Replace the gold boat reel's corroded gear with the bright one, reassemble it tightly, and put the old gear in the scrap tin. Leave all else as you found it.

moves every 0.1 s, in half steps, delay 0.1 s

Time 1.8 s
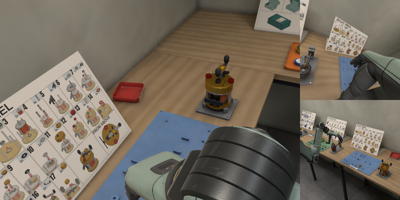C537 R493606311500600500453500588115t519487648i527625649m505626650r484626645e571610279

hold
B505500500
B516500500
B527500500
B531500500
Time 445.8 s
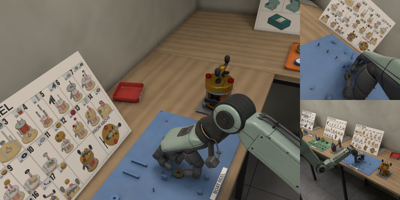C537 R506659379500600500413500549018t522531628i523582630m508553590r487548580e593618308

hold
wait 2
R500500500t500503500i500497500
Rt500506501i501494501
Rt500509501i501491501
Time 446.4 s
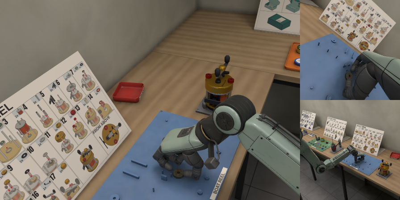C537 R506659380500600500413500549015t522532628i523580630m508553590r487548580e593618308

Rt500510500i501490500
Rt500499499i500499499m500500499r500500499
Rt501501497i501497497m500500496r500500497
Rr500500496
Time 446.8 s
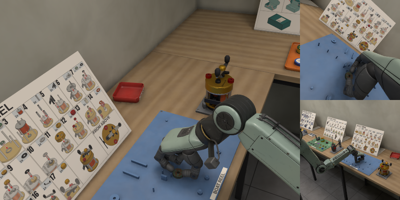C537 R506659379500600500413500549011t522535630i523576631m508553589r487548579e593618308

Rt501505498i501495498m500500496r500500496
Rm500500496r500500496
Rm500500496r500500497
Rm500500496r500500497
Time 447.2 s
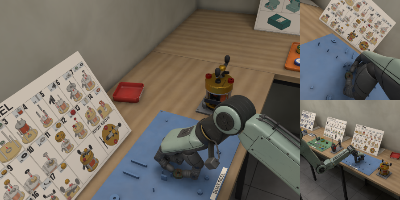C537 R506659380500600500413500549011t523535629i524576631m508553584r487548574e593618308

R500488500m500500496r500501497
R500470502
R497456514498504500500m500500497r500501497
R491450529498508498500m500500497r500501497
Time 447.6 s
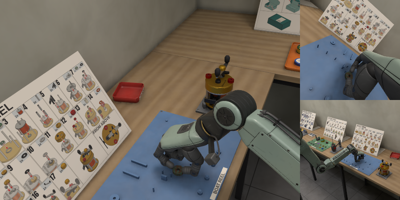C537 R506655380500600500413500549011t523535629i524576631m508553579r487549571e593618308

R484458553496514496500
R480478576494522495500
R476492592494528495500m500501499r500502499
R474498596497528494500
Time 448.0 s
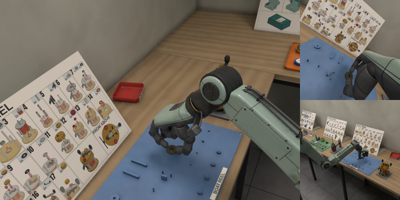C537 R502648393503600496420504560011t523535629i524576631m508553576r487550568e585613318

R474498594497528494500
R477498588496526496500
R479498584498524496500
R480500576498522496500
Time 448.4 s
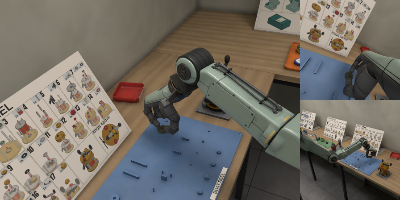C537 R497648414506599491435511575011t523535629i524576631m508554576r487552567e573600333

R481500568498520498500
R486498553500516498500
R490498537502512498500
R494500519
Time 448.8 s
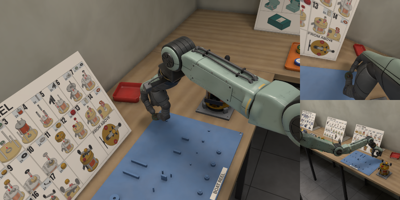C537 R493647427508599487446515583011t523535629i524576631m508554576r487552567e565586345

R497500506
hold
hold
R500500500 B502500500
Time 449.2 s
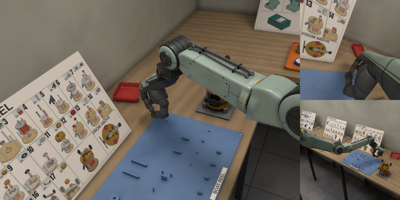C537 R493647429508599488447514584011t523535629i524576631m508554576r487552567e564582347

B509500500
B520500500
B532500500
B542500501
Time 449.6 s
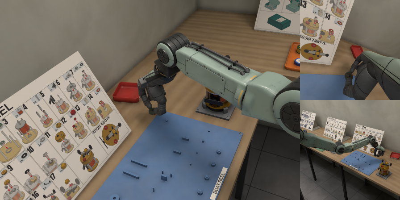C537 R490647434507599489447513584011t523535629i524576631m508554576r487552567e562583350

R498504504498500500500 B548500501
B552500501
B555500500
B553500500
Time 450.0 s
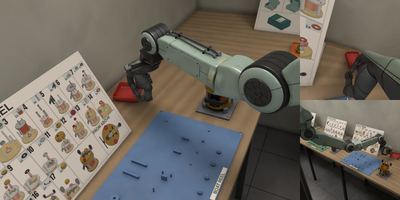C537 R480647453507599488447514584011t523535629i524576631m508554576r487552567e552583369

B549500500
B542500500
B534500500
R502496496 B523500500
